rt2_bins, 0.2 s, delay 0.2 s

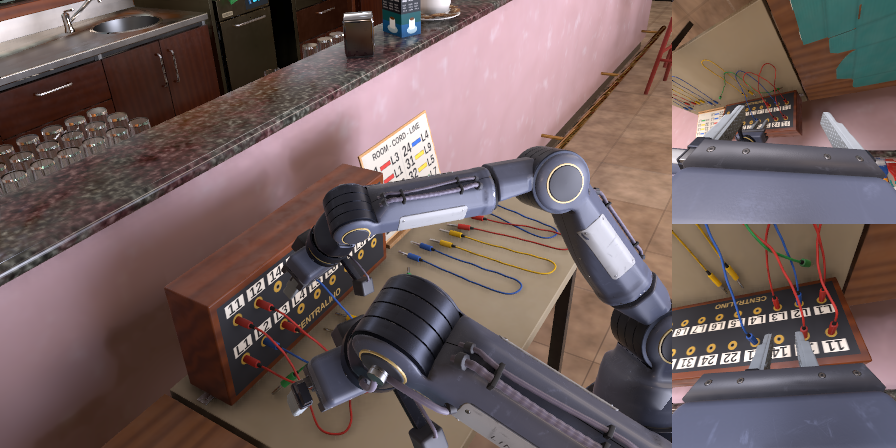R 579 95 209, 57 -5 -82, 10 99 1, 31. L 312 332 326, 53 -28 -80, 47 88 0, 110. Base. Camera 3 719 832, 53 -68 -51, -81 -57 -8

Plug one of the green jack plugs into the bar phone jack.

0 127 91 124 129 127 109 182 128 128 128 128 128 128 0 128 128 128
